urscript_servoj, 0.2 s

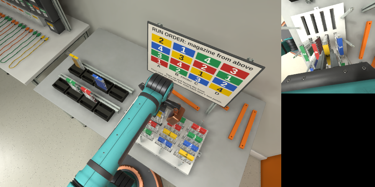R joints -4 -23 117 1 86 89, 426 27 168, 0 1 -100, 100 9 0, 13. Base. Camera 154 -116 905, 37 31 -88, 59 -81 -3
servoj([-0.0666, -0.3930, 2.0352, 0.0116, 1.4957, 1.5511])
rq_move(224)
set_base([0.000, 0.000, 0.0000])

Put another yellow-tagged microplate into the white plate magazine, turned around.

servoj([-0.0621, -0.3916, 2.0428, 0.0087, 1.4869, 1.5607])
rq_move(254)
set_base([0.000, 0.000, -0.0001])
